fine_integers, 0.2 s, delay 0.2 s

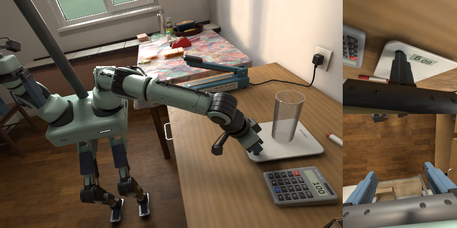R 293 47 318, 0 0 -100, 0 100 0, 94. L 362 669 37, -7 49 -87, -99 -15 0, 0. Camera 774 439 525, -82 -2 -57, 11 98 -18
29345,4743,31800,-1,31415,0,9400,36242,66869,3687,-20789,17958,5569,0

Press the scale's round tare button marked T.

29354,4754,31805,0,31415,-1,9400,36325,66607,6845,-20793,17968,5562,0
